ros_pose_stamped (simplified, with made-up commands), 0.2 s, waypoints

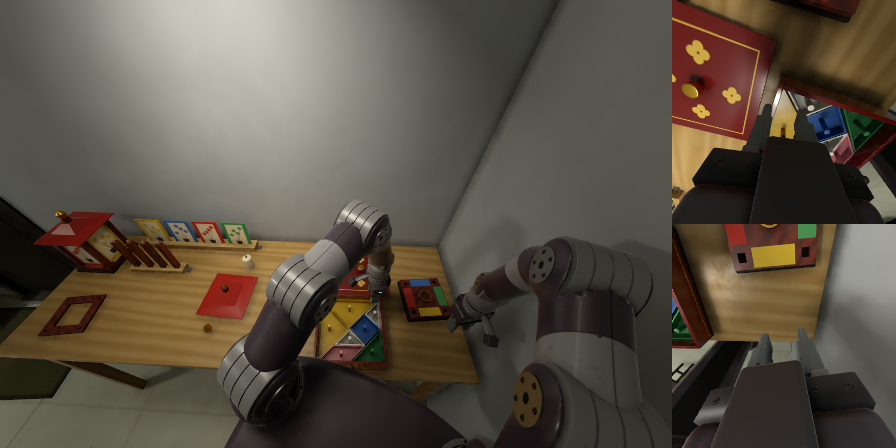R 419 -204 168, 0 0 -100, 53 -85 0, 38. L 456 66 100, 0 -1 -100, -88 -47 0, 34. Base. Camera 17 30 894, 65 27 -71, 38 -92 0
right_pose: {position: {x: 0.4193, y: -0.2036, z: 0.1679}, orientation: {x: 0.961, y: 0.277, z: 0.000, w: 0.000}}
right_gripper: {position: 0.0380}
left_pose: {position: {x: 0.4555, y: 0.0662, z: 0.1003}, orientation: {x: 0.857, y: -0.515, z: 0.003, w: 0.002}}
left_gripper: {position: 0.0338}
base: {forward: 0.0000, left: 0.0000, turn_left: 0.000}

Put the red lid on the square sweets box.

right_pose: {position: {x: 0.4200, y: -0.2032, z: 0.1676}, orientation: {x: 0.961, y: 0.277, z: 0.000, w: 0.000}}
left_pose: {position: {x: 0.4890, y: 0.0875, z: 0.0996}, orientation: {x: 0.895, y: -0.446, z: 0.000, w: -0.002}}
left_gripper: {position: 0.0459}
